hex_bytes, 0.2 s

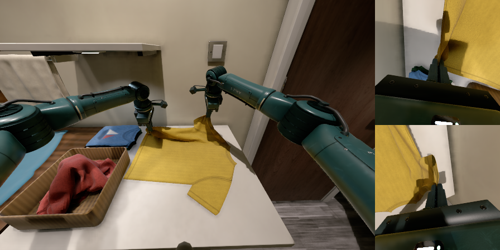R 105 282 565, -1 93 36, -2 -36 93, 3. L -184 337 522, -1 96 27, 1 27 -96, 3. Base. Head -1 31. Camera 426, 0 52 85, 100 0 0

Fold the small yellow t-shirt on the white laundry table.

8097AE77C8227FD7FFFD780082D7269157FB801FA1800800800800800
